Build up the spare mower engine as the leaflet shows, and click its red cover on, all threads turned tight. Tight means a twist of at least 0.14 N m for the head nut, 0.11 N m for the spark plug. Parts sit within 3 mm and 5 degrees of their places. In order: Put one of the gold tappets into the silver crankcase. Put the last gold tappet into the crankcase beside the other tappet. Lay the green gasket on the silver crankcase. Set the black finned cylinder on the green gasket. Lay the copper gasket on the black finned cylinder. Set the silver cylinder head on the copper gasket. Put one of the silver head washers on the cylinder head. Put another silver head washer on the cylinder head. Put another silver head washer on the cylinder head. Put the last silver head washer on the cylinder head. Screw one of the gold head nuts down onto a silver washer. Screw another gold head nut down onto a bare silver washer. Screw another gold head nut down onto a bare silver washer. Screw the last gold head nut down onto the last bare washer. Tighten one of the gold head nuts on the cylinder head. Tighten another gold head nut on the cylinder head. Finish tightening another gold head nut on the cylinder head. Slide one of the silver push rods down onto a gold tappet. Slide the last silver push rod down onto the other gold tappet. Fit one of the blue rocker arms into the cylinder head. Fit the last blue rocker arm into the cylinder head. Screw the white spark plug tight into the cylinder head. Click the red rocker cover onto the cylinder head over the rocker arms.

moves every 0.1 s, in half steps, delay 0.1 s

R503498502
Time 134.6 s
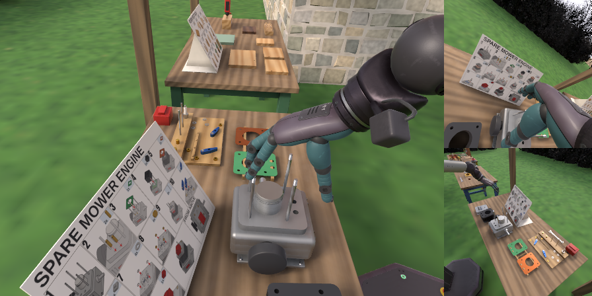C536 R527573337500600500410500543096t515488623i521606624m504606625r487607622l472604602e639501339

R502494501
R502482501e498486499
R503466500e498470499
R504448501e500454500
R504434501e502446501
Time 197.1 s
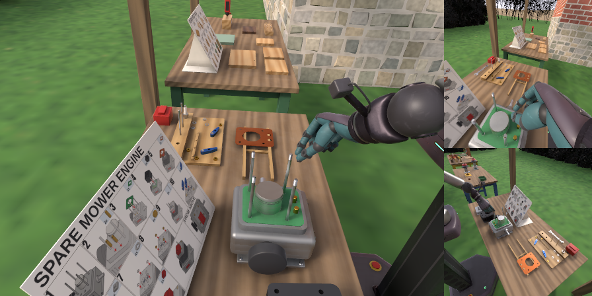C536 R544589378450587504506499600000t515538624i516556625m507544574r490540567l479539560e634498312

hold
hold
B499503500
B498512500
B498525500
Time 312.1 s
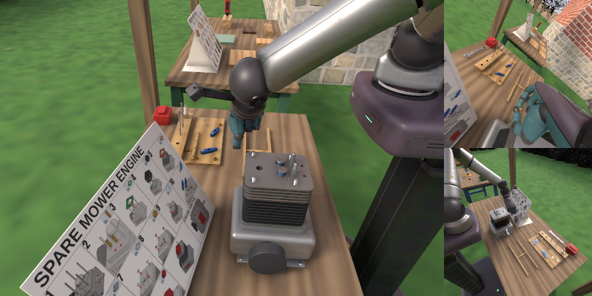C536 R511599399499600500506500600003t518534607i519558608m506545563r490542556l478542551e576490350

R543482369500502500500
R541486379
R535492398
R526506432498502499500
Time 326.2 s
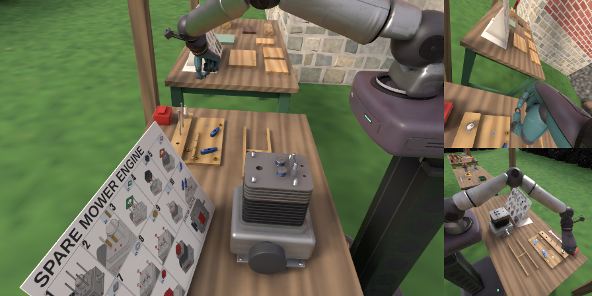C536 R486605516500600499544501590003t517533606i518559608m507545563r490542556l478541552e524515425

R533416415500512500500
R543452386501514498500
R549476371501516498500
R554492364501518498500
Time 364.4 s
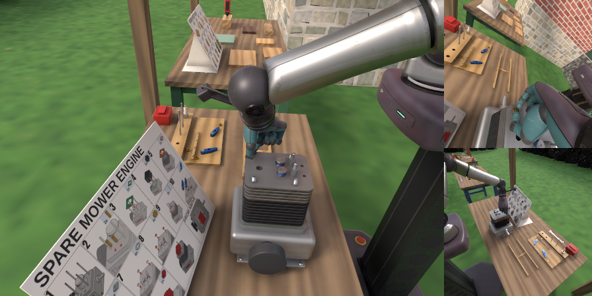C536 R522600391499600500552501586002t519533607i518557608m506545563r489543556l478541551e588505350

R499500502501620498500
R498500503500580500500
R499500504500540500500
hold
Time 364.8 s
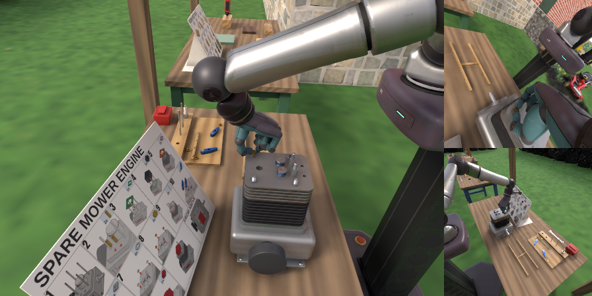C536 R521600390500600500591500541002t518533607i518557608m506545563r489543556l478541551e575510357

hold
hold
R501500506500456500500t499506497i501494497
R503500507500414500500t500502499i501498499
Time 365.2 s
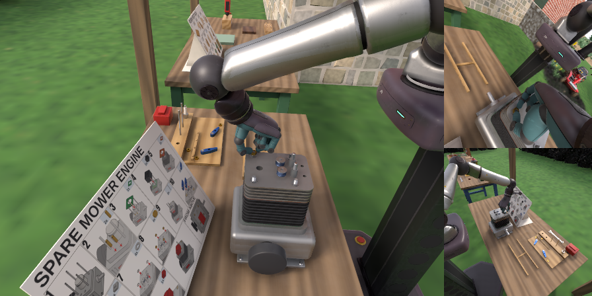C536 R521600390500600500593500538002t518533607i518557608m506545563r489543556l478541551e574510358

R503500507500376500500t500499500i500501500e582480450
R503500507502364501500t501496501i500503500
R501500506502358501500t500495501i499504500
R501498506502356501500t500497500
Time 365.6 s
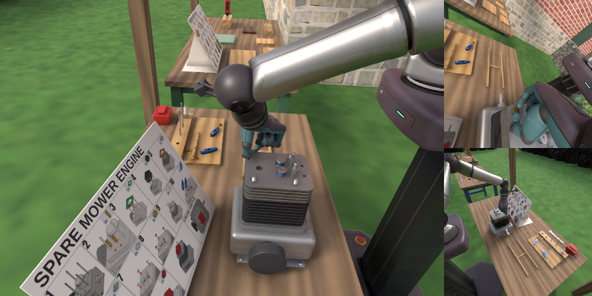C536 R522600391500600499553501585006t519531607i518558608m506545563r489543556l478541551e584507352

R499498504502356501500t499500500i499504500m500499502r500499502l500499501
R499496504502356501500t499503499i500502499m500498506r500499504l500499503
R500498503502356501500m500498507
R499498502502356501500m500499507r500499506l501499505
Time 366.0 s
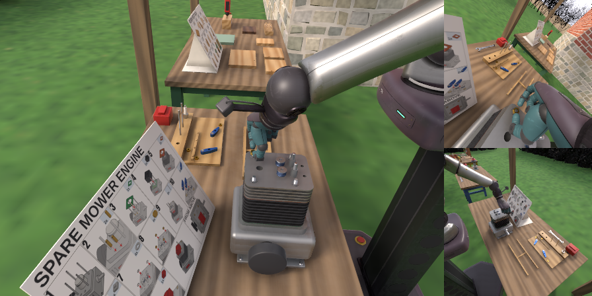C536 R521600392501600499478501598007t518531607i518562608m506544566r490542559l478540553e598498349

R499498502502356501500m500500506
R500498500500356503500m500501503r500499505l500500503
R500498500499358502500m500500502l500500502
R498498499499360502500m500500501
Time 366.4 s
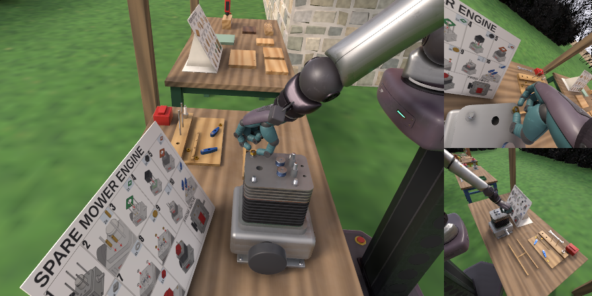C536 R521601392502600500416501554006t518532606i518562608m506544573r490540564l478540557e601484359

R498494496498364503500r500500501l501500501e409430671
R496492495497368505500m500500501l501500501
R497492493495374504500
R499492494496380502500e433486644
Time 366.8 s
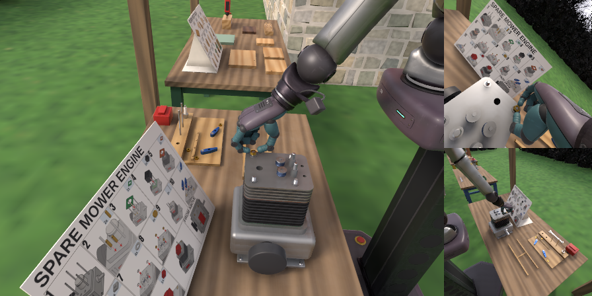C536 R521601393501600502400502492006t518532606i518562608m506543574r490540566l479540559e587472383

R498494496496380502500e442502611
R500496497497374500500
R501498498498366499500
R503500502500360497500
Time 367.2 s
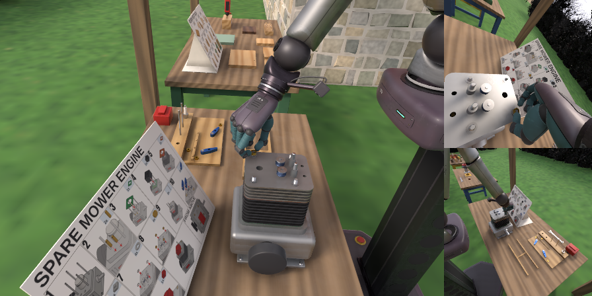C536 R519600391499600500433500426006t518532606i518562608m506543574r490540566l479540559e577470402

R505500506500368497500
R504500508500406497500
R504500508501448498500
hold
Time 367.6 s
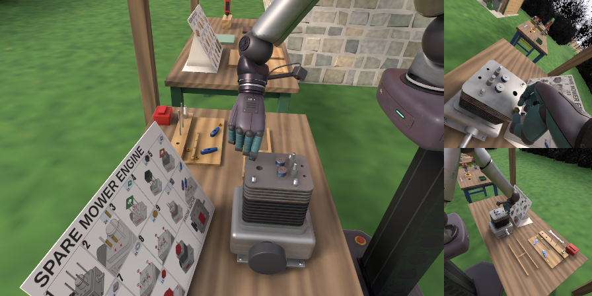C536 R520600391500600500492500400006t518532607i518562608m506543574r490540566l479540559e569477406

hold
R503498502
Rt500501500i500499500
Rt500505500i501495500
hold
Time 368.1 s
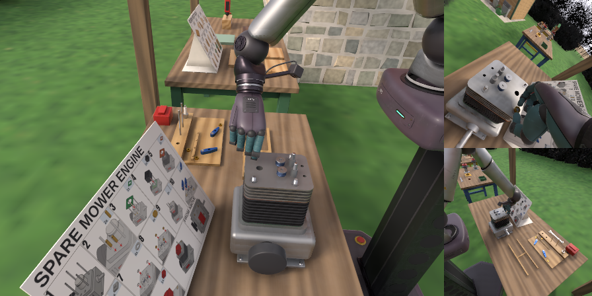C536 R520600391500600501497501400005t518532606i518562608m506543574r490540566l479540559e568478406

Ri501495500
Rt499500500i500501500
Rt500501498i500496498m500500499
Rt501504496i501493496m500500497r500500497l500500498
Rt501507496i501490495
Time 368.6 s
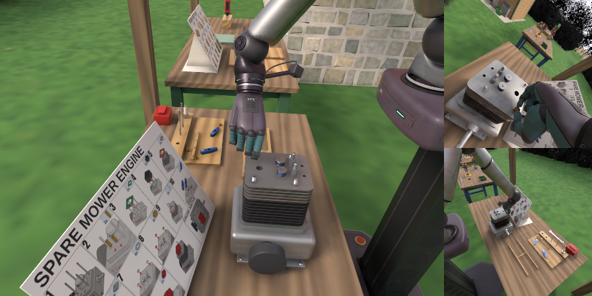C536 R520600391500600501496501400001t517535606i518560608m506543574r490540566l479540559e568478406

Rt501507496m500500497l501500497
R502500504500514500500t501508496i502490495m500500497r500500497
R502500504500536500500m500500497l501501498
R502500504500558500500m500500497r500500497l500500498
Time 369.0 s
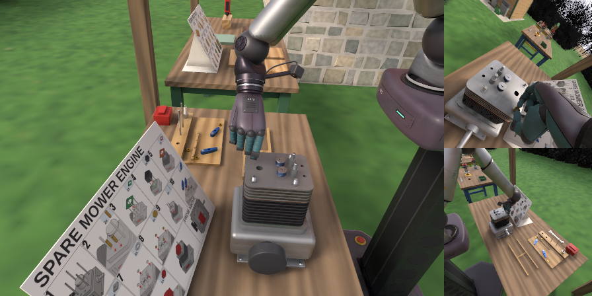C536 R520600391500600501493501400001t518535606i518559608m506543570r490540562l479540556e568478406

R504500505500570500500t500508496m500500497r500500497l500500498
R502498504499586502500
R502498504499604502500m500500497r500501497l500501498
R505498503500618500500e549468476
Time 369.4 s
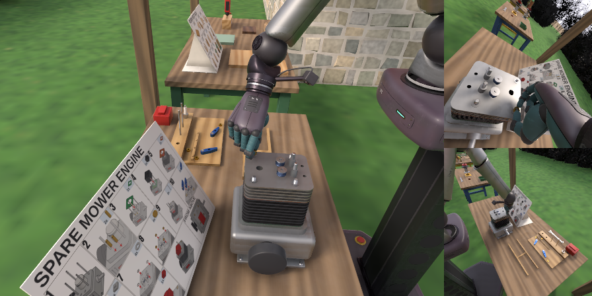C536 R520600391500600500461500408001t519535606i519559608m506543566r490540559l479540554e572474406

R508500503500620497500e552478436
R508500503500620497500t499510495i501491495m500501498r500501499l500501498e557490401
R508500503500620500500e565504370
R508500503502622501500e575520348
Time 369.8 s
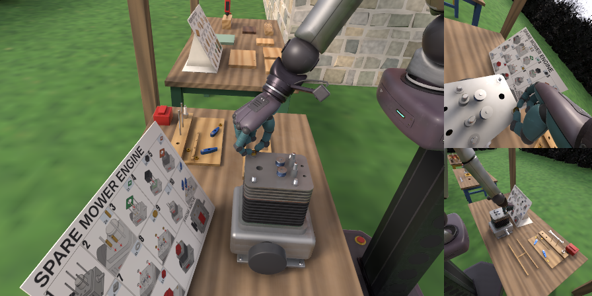C536 R520600392501600500410501457001t518535606i518558608m506544564r490541557l478541551e580470399

R508500503502626501500t500509495i502491495m500501499r500501499e588542330
R508500503502632501500
R507500500500636500500
R506500499500638503500e586602343
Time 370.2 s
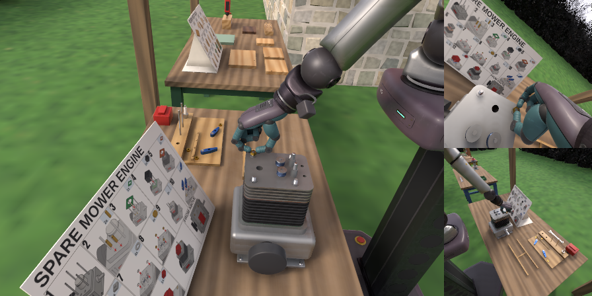C536 R520600392501600500403501526002t518535606i519558608m506545562r490542556l478542551e592474375

R505500496500640503500
R505500496500640503500
R502500497502640501500
R501500496502640501500
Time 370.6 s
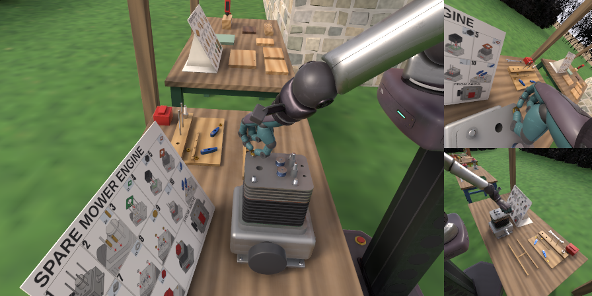C536 R521600392500600499449501586002t518534606i519558608m506545562r490542556l478542551e603489353

R501500496503640500500
R500500497500640500500
R497500498500640500500
R497500498500640500500
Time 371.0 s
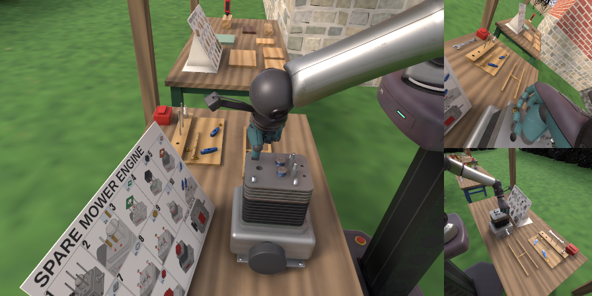C536 R522600391499600499523501597002t518534606i519558608m506545562r490542556l478542551e595503347

R496500499501640498500
R497500500501636498500
R496498502500604497500e425526545
R498498503498564499500
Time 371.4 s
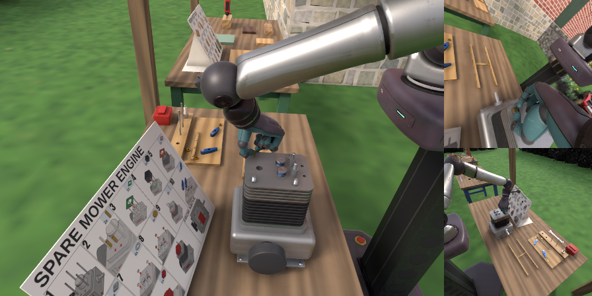C536 R521601390499600500584500554002t517534606i519558608m506545562r490542556l478542551e579510353

R498498503500528500500
hold
hold
hold
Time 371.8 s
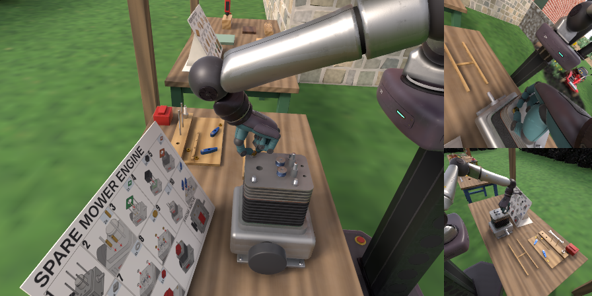C536 R521601390500600500593500537002t517535606i519558608m506545562r490542556l478542551e574512357

R500500507500456500500t500506497i501495497
R500500507499412502500t500501500i500499500
R501500506499376502500t500498500i500502500
R504498505500362500500t501496501i500503500e600470448
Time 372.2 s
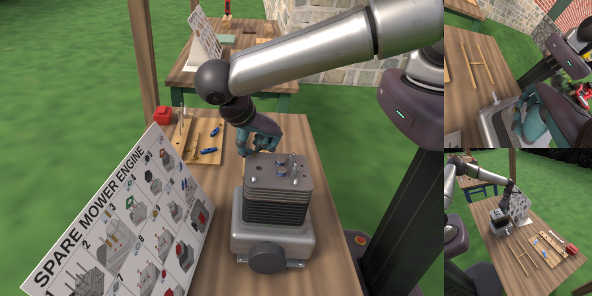C536 R521601391500600499580501560002t517534606i519558608m506545562r490542556l478542551e576511355

R504498505502358501500
R502498504502358501500t500499500
R502496504502358501500i499501500m500499502r500499502l500499501
R502498504502358501500m500499507r500499504l500499503
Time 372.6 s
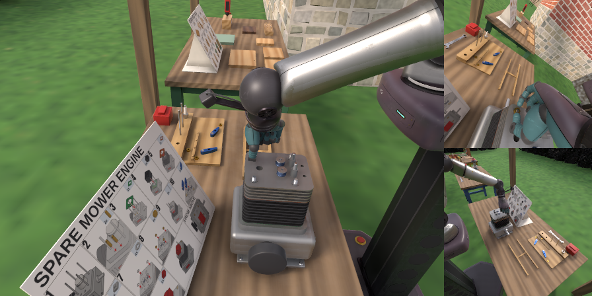C536 R521601391500600499516501599006t517532607i519561608m506545562r490542556l478542551e592505348

R502498504502356501500m500498507l501498506
R500498503502356501500m500499507r500499506l500500504
R500498503502356501500m500500505r500499505l500500502
R500498503500358503500m500500502r500499504l500500502
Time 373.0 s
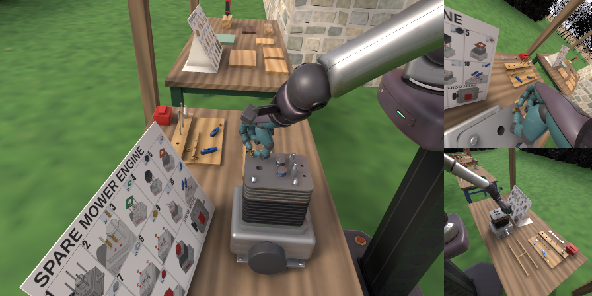C536 R521601392501600500441501581005t517532606i518562608m506543570r490541562l478540556e602492351

R502498501499364502500m500500502
R500498500498370503500r500500501
R500496497498374503500m500500502r500500501l500500502e410428674
R498494496498376503500
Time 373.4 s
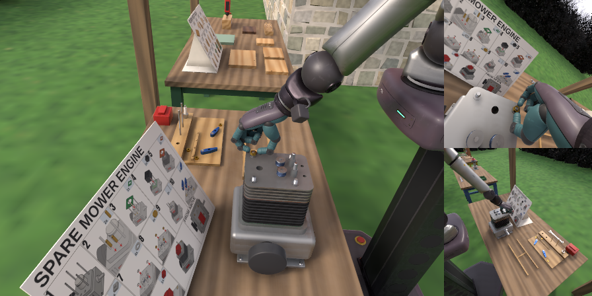C536 R521601392502600501404502528005t517532606i518562608m507543573r490540565l478540557e594477370

R498492496496380502500e423464676
R498492496496384502500r500500501l501499501e434482659
R497492498496386502500e445498627
R498494499497382500500e450514582
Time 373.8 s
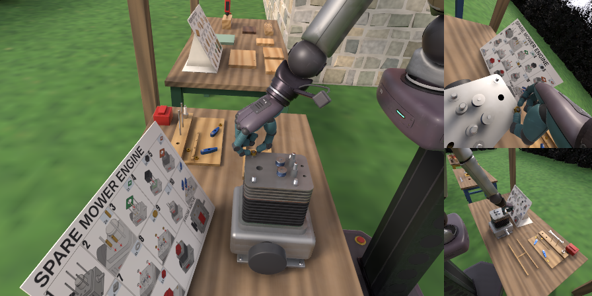C536 R520601391500600501411501455005t517532606i518562608m507543574r490540566l478539559e581470396

R500496500498374499500
R503500502500366497500
R504502505500362497500
R504502508501390496500t500501499
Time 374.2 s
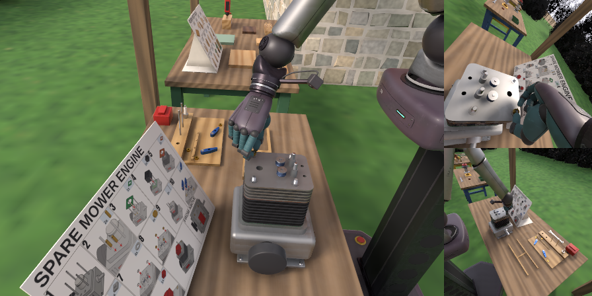C536 R520600390499600500460500408006t517531607i518562608m507543574r490540566l479539560e573472407

R503500510501432496500
hold
hold
hold
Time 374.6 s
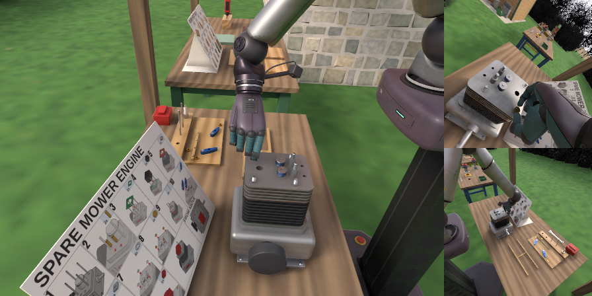C536 R520601391500600500498500400005t517532606i518562608m507543574r490540566l479539560e567478407

hold
Rt500505501i501495500
hold
Rt500504500i501494500
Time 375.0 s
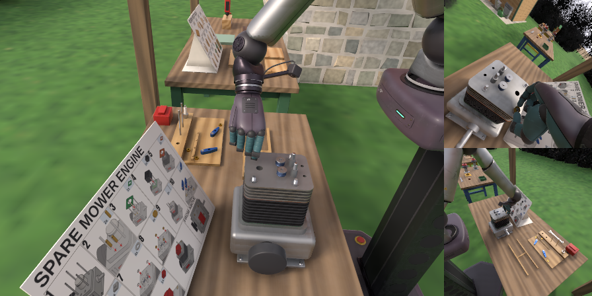C536 R520601391501600500498500400004t517533606i518561608m507543574r490540566l479539560e567478407

Ri500500499
Rt500499498i500496497r500500499
Rt501503497i501493496m500500498r500500497l500500498
Rt501506496i502489495m500500497
Rm500500497r500500497l501500497
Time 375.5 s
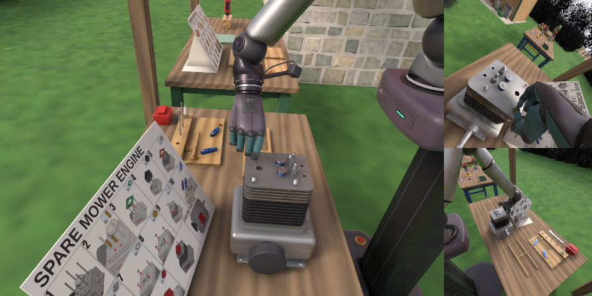C536 R520601391501600500498500400001t517535606i518559608m507543574r490540565l479539559e567478407

R502498504499506502500t501508496i502489494m500500497r500500497
R504500505499528502500m500500497r500500497l501501497
R504500505499550502500m500500497r500500497
R504500505500568500500m500500497r500500497l500500498
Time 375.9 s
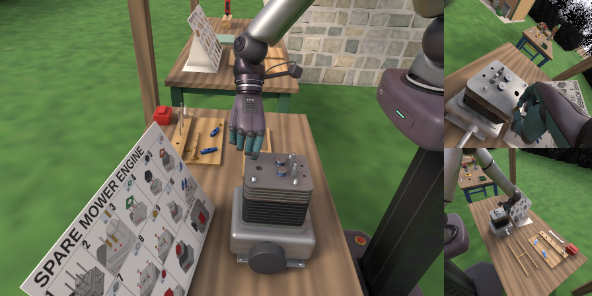C536 R520600391500600500495500400001t518535606i518559609m507543570r491540562l479539556e568477407

R502500504500578500500m500500497r500500497l500500498
R502498504500596500500
R502498504500610500500m500500497r499501498l500501498
R504500505500616500500e548472460
